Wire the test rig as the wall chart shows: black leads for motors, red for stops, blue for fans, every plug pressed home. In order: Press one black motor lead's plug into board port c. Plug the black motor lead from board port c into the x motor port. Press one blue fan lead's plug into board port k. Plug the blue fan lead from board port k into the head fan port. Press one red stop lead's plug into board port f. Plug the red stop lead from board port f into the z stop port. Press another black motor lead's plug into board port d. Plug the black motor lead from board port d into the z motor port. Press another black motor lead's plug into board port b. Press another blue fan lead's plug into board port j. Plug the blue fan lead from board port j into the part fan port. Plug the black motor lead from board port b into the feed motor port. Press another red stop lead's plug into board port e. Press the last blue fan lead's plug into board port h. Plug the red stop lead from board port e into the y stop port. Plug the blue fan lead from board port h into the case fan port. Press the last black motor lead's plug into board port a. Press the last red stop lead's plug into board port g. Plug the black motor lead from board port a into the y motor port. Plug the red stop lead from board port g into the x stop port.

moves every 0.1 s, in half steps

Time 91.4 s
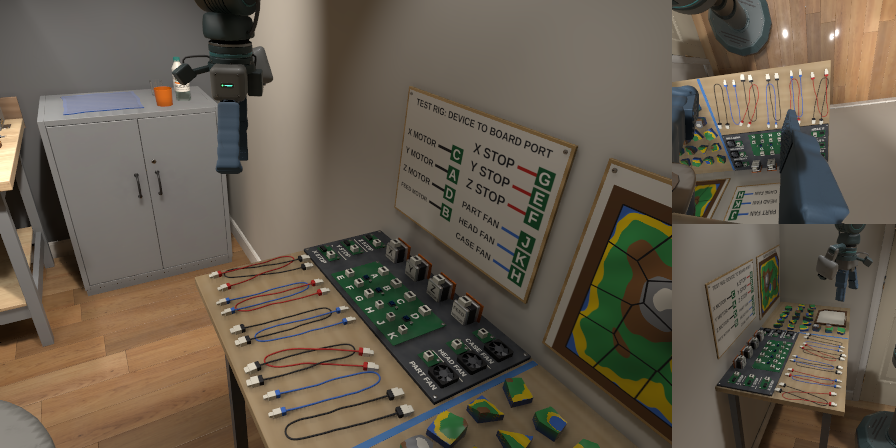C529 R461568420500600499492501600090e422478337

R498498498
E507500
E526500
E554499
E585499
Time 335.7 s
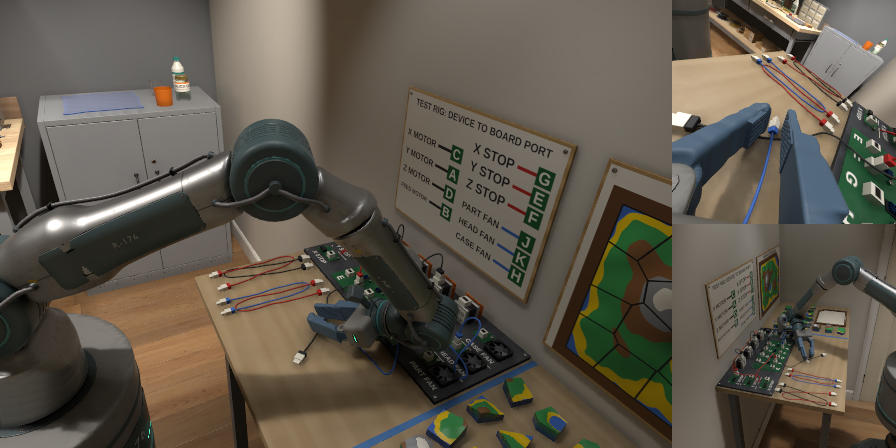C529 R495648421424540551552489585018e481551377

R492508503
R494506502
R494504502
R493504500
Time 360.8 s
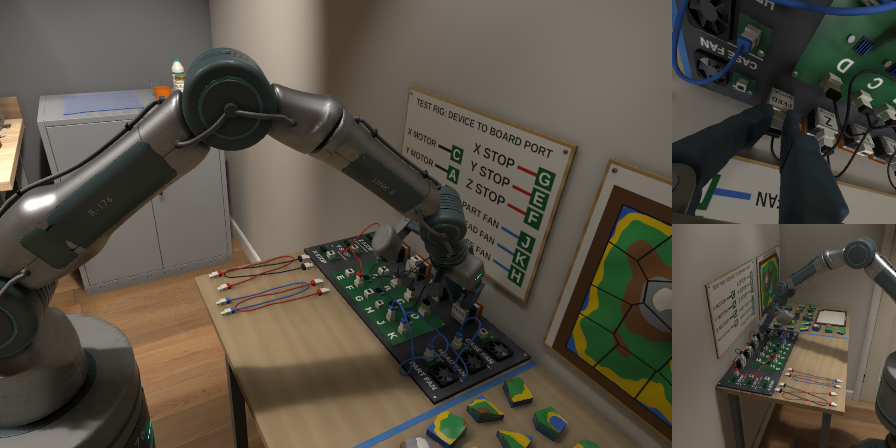C529 R568639424535589531438497578015e467531383

R497492497500500500506
hold
hold
R497496497
R497496500
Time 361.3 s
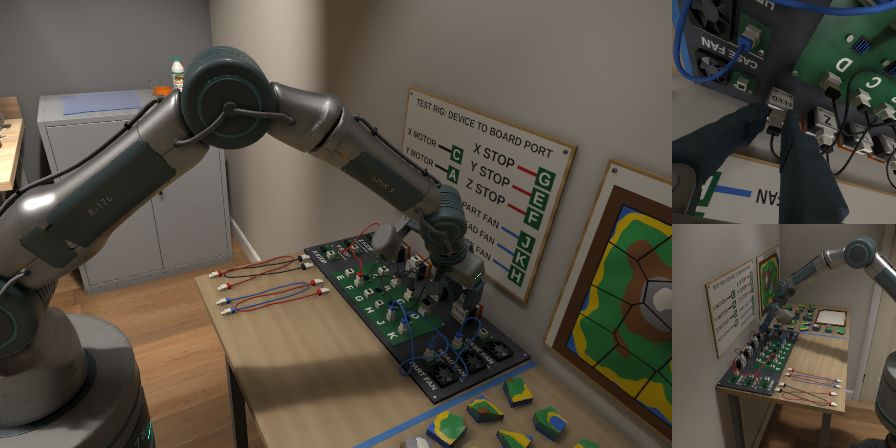C529 R567638424535589531438497578021e466530383

R494490500
R491474498
R488458492497498497500
R485444487487486491500
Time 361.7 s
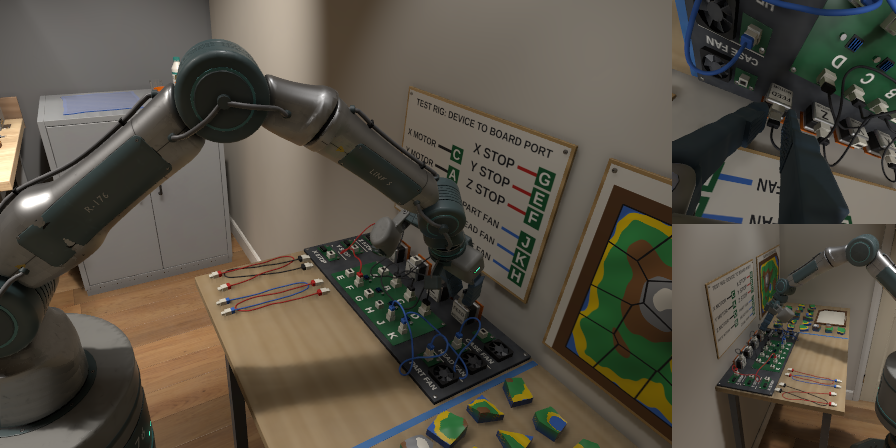C529 R566634424535589530438498578021e464528382

R480438486472472484500
R477436487460462480500
R476440488455458476508
R475448491451456475500
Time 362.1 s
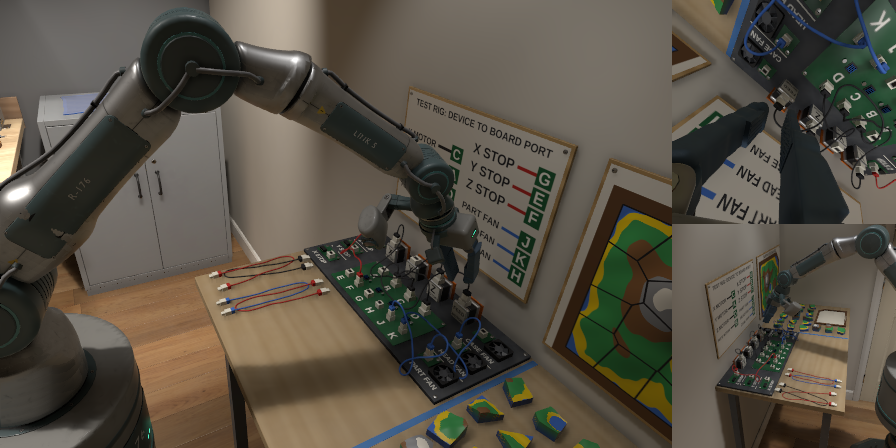C529 R562622422541589518422525557021e455519383

R475456494452456475500
R474464499452456475500
R471470501451456472500
R468476503451456472500
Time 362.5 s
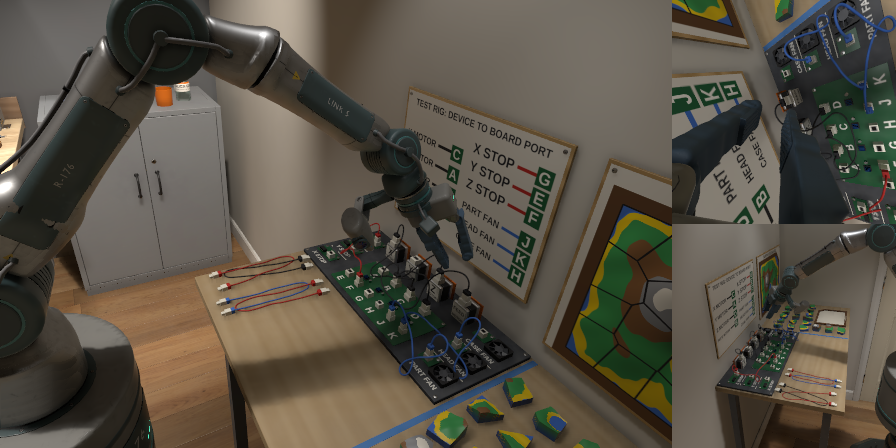C529 R557614422555584504417553517029e446513386

R466480505450456474500
R464484507450456475500
R459488511451456473500
R453494512452456474500
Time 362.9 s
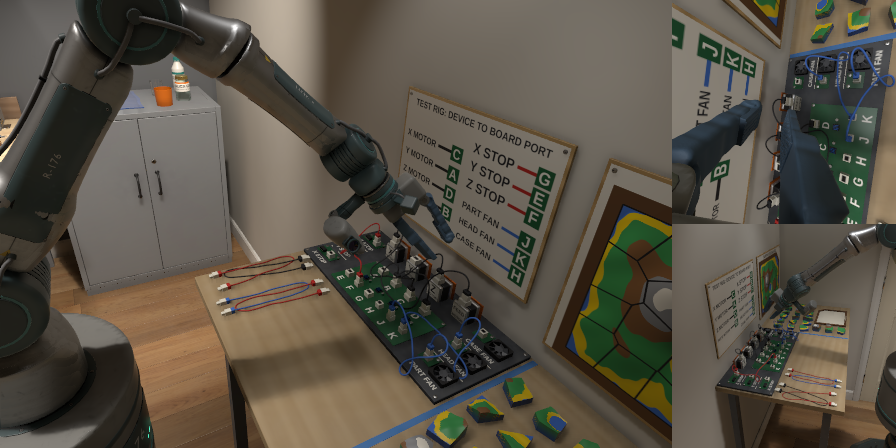C529 R549611424569572497430566471029e437508388

R451498515452454473500
R446506519451454475500
R441510523451454474500
R435516526452456472500
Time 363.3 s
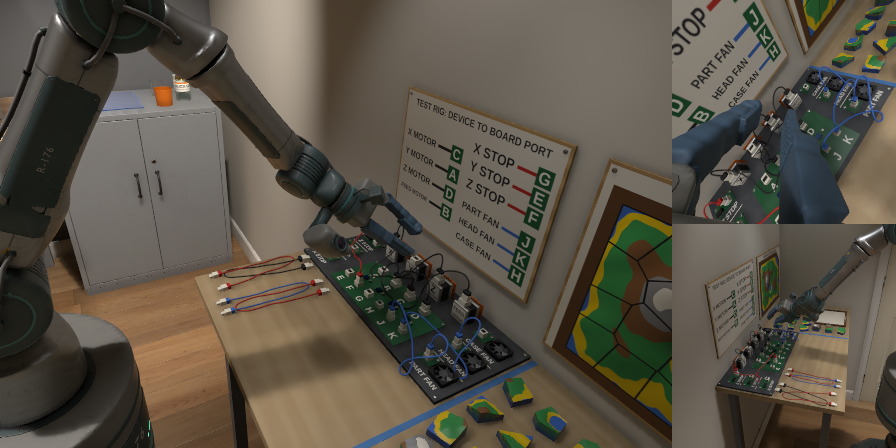C529 R538613428582557500459559430029e432506391

R431524528451454473500
R425532529453454474500
R421538528453454474500
R416548531453456474500
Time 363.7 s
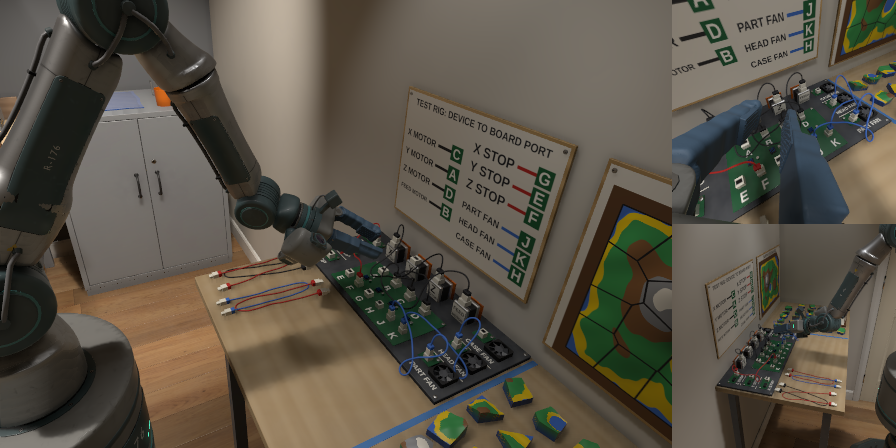C529 R523619434590543511496534406029e431508397

R414558532453456474500
R414564530455456476500
R419568526459460477500
R434566521468468481500
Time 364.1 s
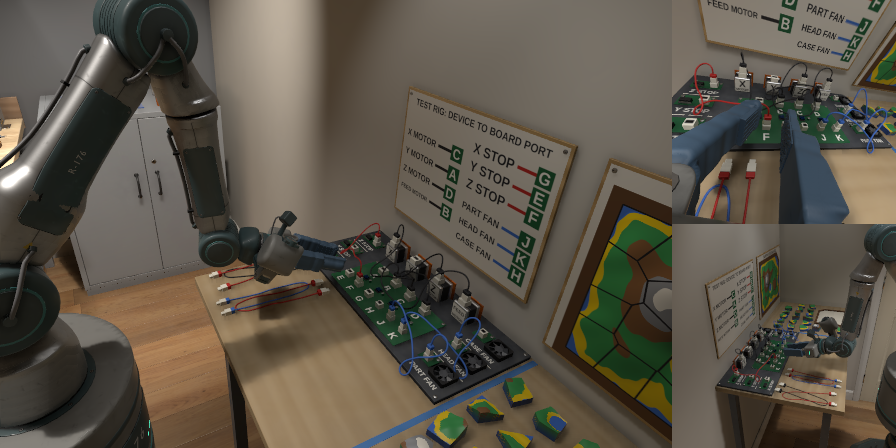C529 R508630439591534526525505403029e436518411

R449562516477478487500
R468550509487488494500
R482538503
R496522501
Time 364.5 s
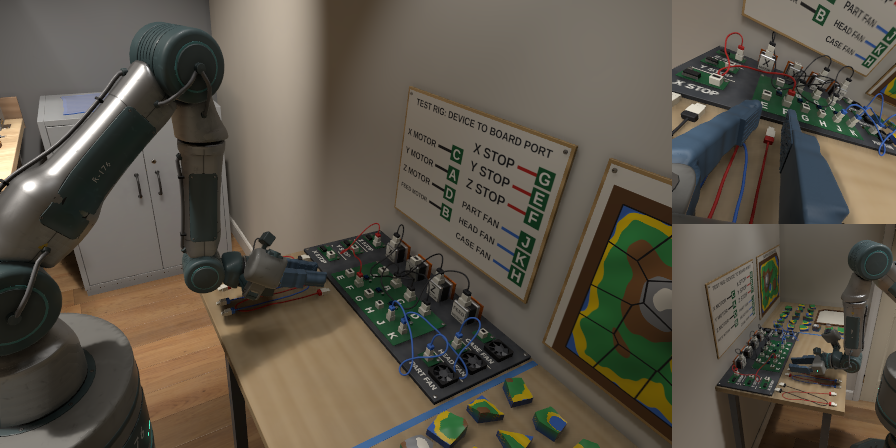C529 R498644443589531533538488408029e441529421

R500510500
R503502499
R501500498
hold
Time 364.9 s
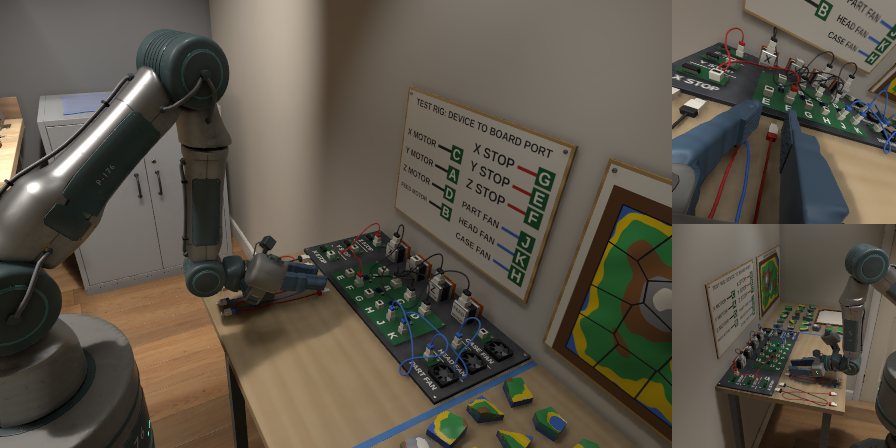C529 R498645443589531533538489408029e442531422

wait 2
R497498497500500500490
R494498494
R490498492499498502500
R489498490
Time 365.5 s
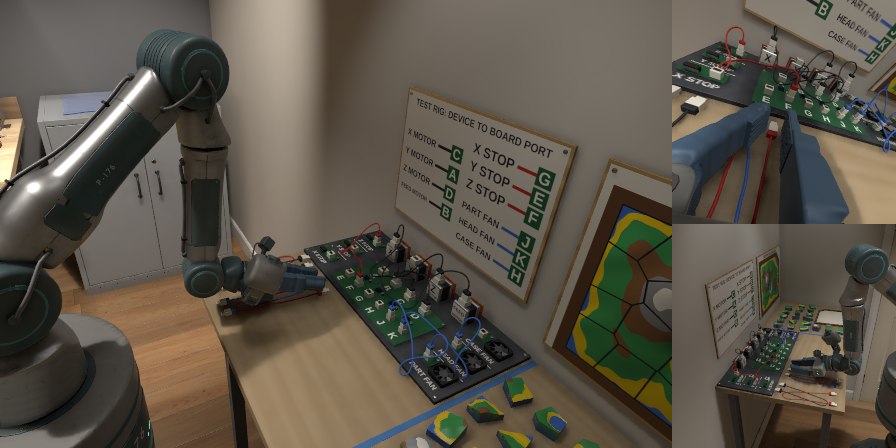C529 R498646442589532534539489409019e442531422

R489500490499498504500
R490504492497498503500
R492506493496498505500
R496508494
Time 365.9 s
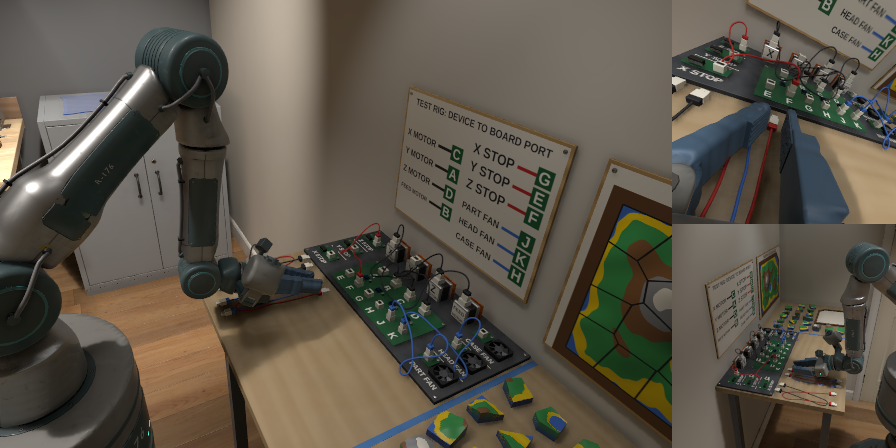C529 R496647441587535534541488409019e442530421

R499506496
R503508499
R504508499
R504508501
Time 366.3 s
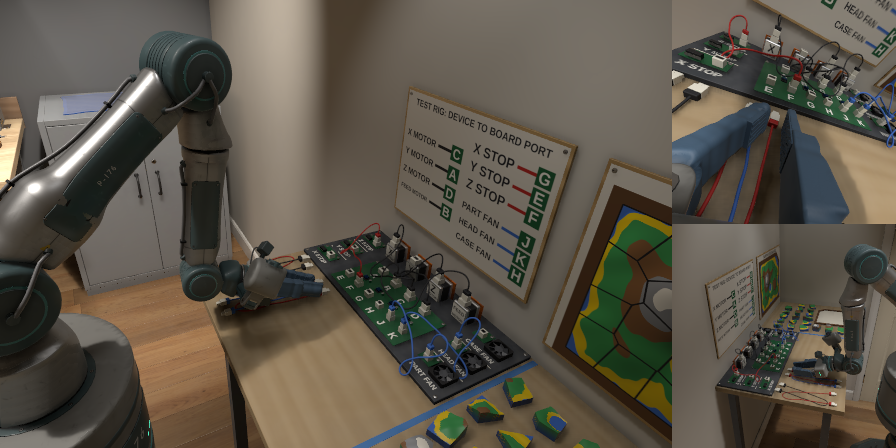C529 R496649441587535534541488409019e443532422

R504504501
R502504501
R503504499
R504504499
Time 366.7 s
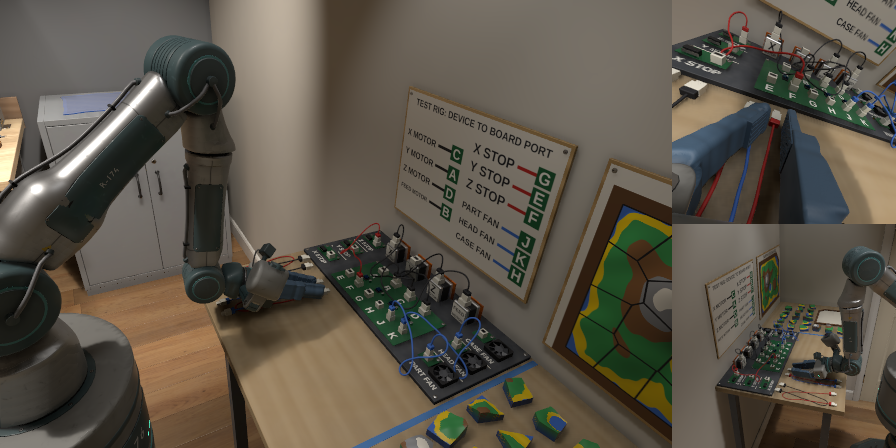C529 R497650441587535534541488409018e444533423

R499498497
hold
hold
hold
hold
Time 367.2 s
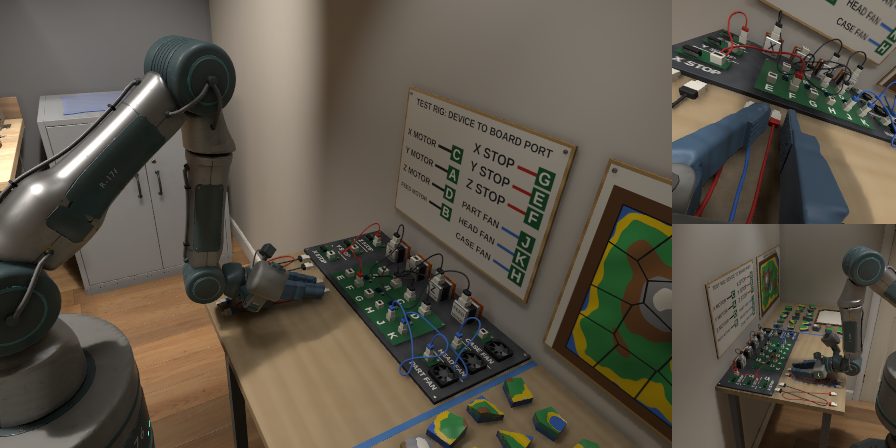C529 R497650441587535534541488409019e444533422

hold
R506496502
R513494505
R517494506
R511496504
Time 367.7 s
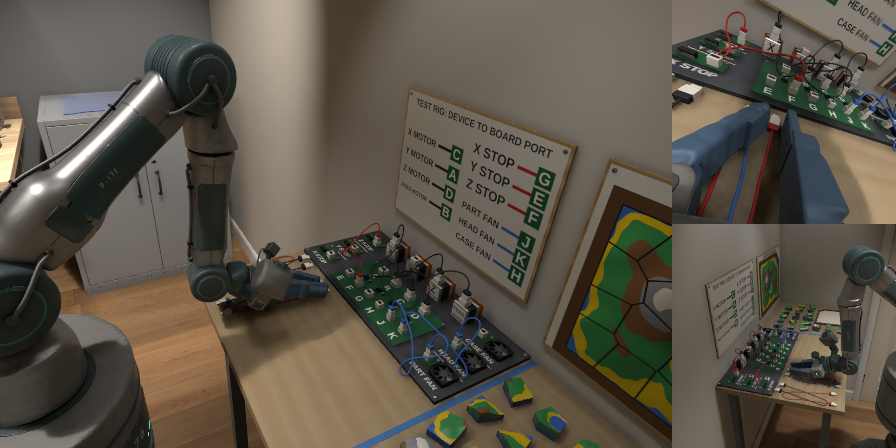C529 R500650442587535534541488409019e445532421

R504498501
R500498500500500500481
R499498497
R499500497
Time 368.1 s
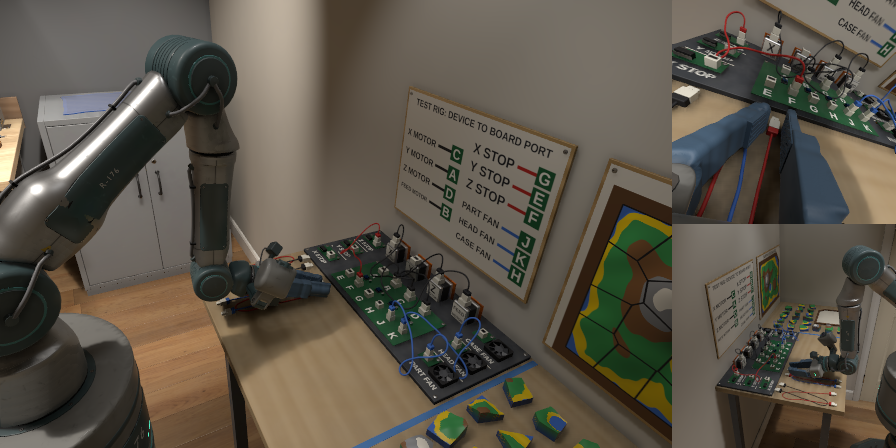C529 R500650443587535534541488409018e445532421

hold
hold
hold
hold
R503494492500504500500
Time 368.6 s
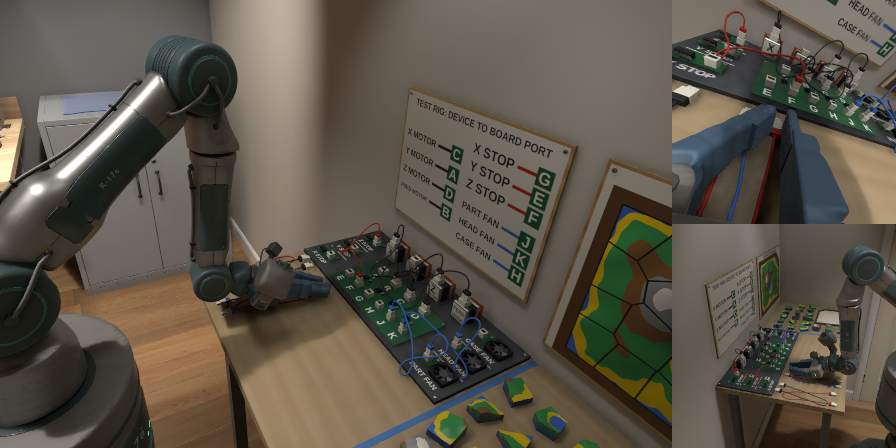C529 R500650443587535534541488409012e445533421

R505488485500508500500
R512484470500518500500
R519486453500528500500
R524488436500540500500
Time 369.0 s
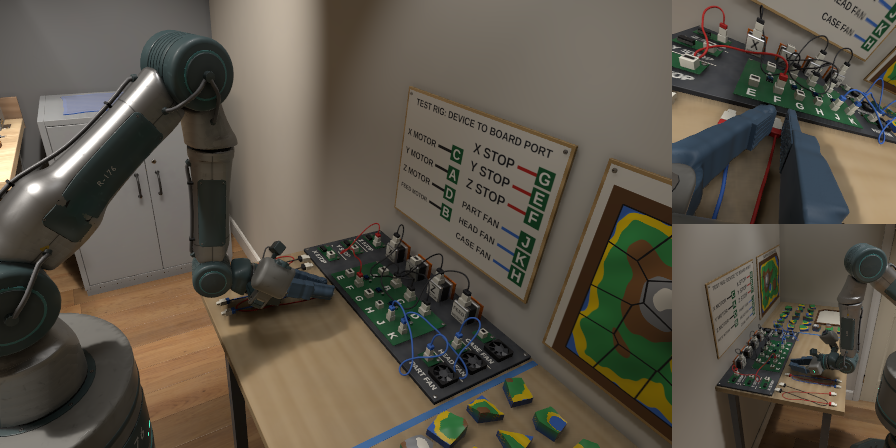C529 R503648437590535524530488405012e444531420

R523492423500546500500
R516492417500548500500
R511494412500548500500
R504494412500550500500
